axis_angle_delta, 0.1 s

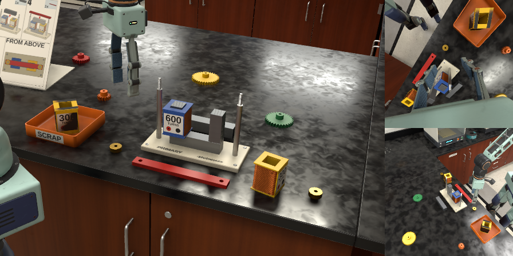R 433 132 178, 0 0 -100, 18 98 0, 74. Base. Camera -178 -747 649, 60 64 -48, 74 -67 5

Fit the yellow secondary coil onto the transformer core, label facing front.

position: 2.0 -4.7 0.0; rotation: 0.00 0.00 1.00 4.0
base: 0.0 0.0 0.0
